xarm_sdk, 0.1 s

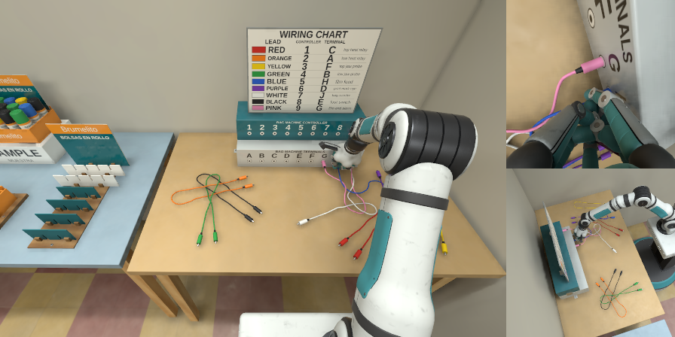R 708 -164 881, 32 0 -95, 29 -95 10, 10, tips 0 24 107, 5 -10 147, -2 7 146, 4 -6 126, 22 10 81. Base. Head 0 45. Camera 23 186 1557, 71 0 -71, 0 -100 0
arm.set_servo_cartesian([708.1, -163.6, 881.2, 174.1, -17.6, 18.8])
arm.set_gripper_position(55)
arm.move_thumb(0.0, 24.1, 106.5)
arm.move_index(5.0, -10.2, 147.3)
arm.move_middle(-1.7, 7.5, 145.7)
arm.move_ring(3.7, -6.5, 126.4)
arm.move_little(22.5, 9.6, 81.2)
base.move(0.0, 0.0, 0.0)
head.move(0.1, 45.0)

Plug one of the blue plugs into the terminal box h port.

arm.set_servo_cartesian([711.5, -164.2, 882.6, 173.9, -18.0, 18.6])
arm.set_gripper_position(99)
arm.move_thumb(0.0, 28.1, 99.4)
arm.move_index(6.8, 0.7, 146.2)
arm.move_middle(5.4, 4.5, 146.8)
arm.move_ring(10.6, -14.4, 114.8)
arm.move_little(20.1, 6.8, 93.4)
base.move(-0.1, 0.0, 0.0)
